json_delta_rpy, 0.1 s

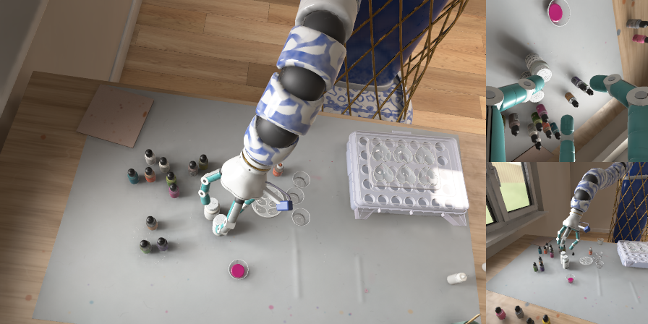R 816 -510 151, 37 -30 -88, 40 -80 44, 62, tips 0 -39 146, 33 20 147, -33 20 147. Camera 1065 -510 944, -42 3 -91, -11 99 9

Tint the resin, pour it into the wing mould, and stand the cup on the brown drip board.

{"arm": {"position": {"x": 8.3, "y": 13.5, "z": -0.9}, "rotation": {"roll": 2.0, "pitch": -2.9, "yaw": -4.8}, "grip": 0.44}}
